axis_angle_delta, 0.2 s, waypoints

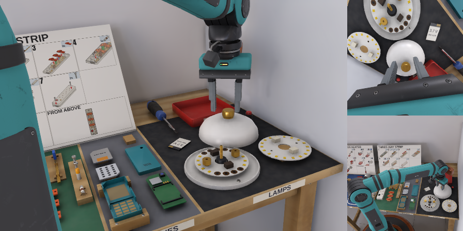R 602 63 87, 0 0 -100, -37 93 0, 44. Camera -17 -269 369, 72 57 -39, 60 -80 -7

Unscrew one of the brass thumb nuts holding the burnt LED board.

position: -3.3 -0.8 0.1; rotation: 0.00 0.00 -1.00 33.5; gripper: 2.4
